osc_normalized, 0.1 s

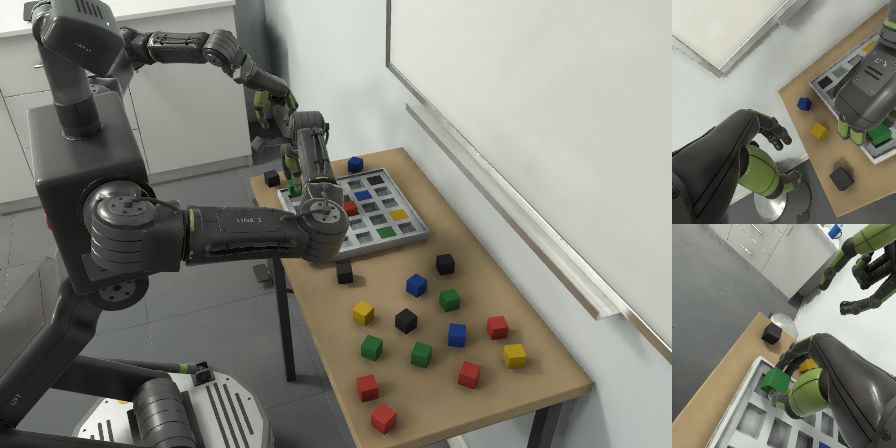R 436 138 821, 3 -1 -100, 9 100 0, 25, tips 16 28 124, 24 67 125, 6 67 125, -10 43 56, -22 42 51. L 444 270 913, 0 0 -100, -100 9 0, 38, tips 16 -20 124, 24 -73 126, 6 -73 125, -10 -40 66, -22 -39 59. Base. Camera 45 -1077 1669, 30 74 -61, 92 -40 -3

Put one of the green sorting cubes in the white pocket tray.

[0.003, 0.000, -0.037, 0.000, -0.006, -0.001, 0.79, 0.000, 0.000, 0.000, 0.000, 0.000, 0.000, 0.000, 0.000, 0.000, 0.000, 0.000, 0.000, 0.000, 0.000, 0.000, 0.000, 0.000, 0.000, 0.000, 0.000, 0.000, 0.22, 0.000, 0.000, 0.000, 0.000, 0.000, 0.000, 0.000, 0.000, 0.000, 0.000, 0.000, 0.000, 0.000, 0.000, 0.000, 0.000, 0.000, 0.000]
